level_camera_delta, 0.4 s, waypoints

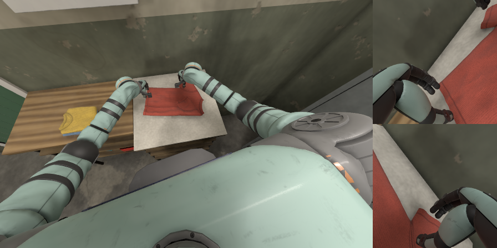R -18 572 537, -3 100 9, -35 -9 93, 40, tips 13 13 104, 18 66 105, 3 66 105. L -223 572 464, 0 100 10, 0 10 -100, 40, tips 13 -13 105, 18 -66 106, 4 -65 105. Base. Head -20 63. Camera 633, 1 91 42, 100 -1 0

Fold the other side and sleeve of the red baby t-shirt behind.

R502494505500500500501t500500500i500500500m500499499 L499494504499500500499t500500500i500500500m500500500
